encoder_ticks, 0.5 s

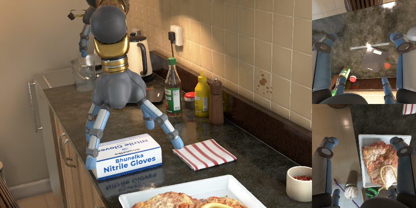R joints 26 57 87 84 127 90 123, 321 -847 228, 6 0 -100, 62 -78 4, 195, tips 0 -109 179, 109 0 179, 0 138 161, -138 0 161. L joints 39 55 -101 117 56 -92 25, 501 11 263, -2 -8 -100, -58 81 -6, 195, tips 0 110 179, 110 0 179, 0 -110 179, -110 0 179. Torso joints 716. Camera 44 -1793 674, 33 88 -34, 93 -37 -6
2342,2693,3034,3000,3490,3073,3445,195,0,-109,179,109,0,179,0,138,161,-138,0,161,2488,2676,902,3374,2685,999,2331,195,0,110,179,110,0,179,0,-110,179,-110,0,179,716

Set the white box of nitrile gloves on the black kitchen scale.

2247,2636,2964,3011,3410,2998,3450,195,0,-110,179,109,0,179,0,139,161,-139,0,161,2507,2675,891,3389,2682,999,2329,195,0,110,179,110,0,179,0,-110,179,-110,0,179,716
